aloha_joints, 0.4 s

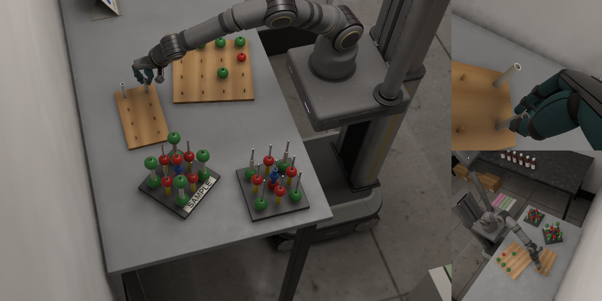R joints -9 48 -21 77 -15 28 50, 637 -97 73, 0 0 -100, 77 -64 0, 7, tips 13 29 105, 17 48 106, 3 49 106. Torso joints 575. Base. Camera 718 1083 1484, -15 -52 -84, -96 27 1
[-0.161, 0.836, -0.365, 1.349, -0.254, 0.484, 0.873, 0.09, 0.013, 0.029, 0.105, 0.017, 0.048, 0.106, 0.003, 0.049, 0.106, 0.575, 0.000, 0.000, 0.000]

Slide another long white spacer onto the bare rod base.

[-0.169, 0.776, -0.361, 1.359, -0.256, 0.531, 0.852, 0.00, 0.014, 0.038, 0.102, 0.017, 0.044, 0.104, 0.003, 0.046, 0.104, 0.575, 0.000, 0.000, 0.000]
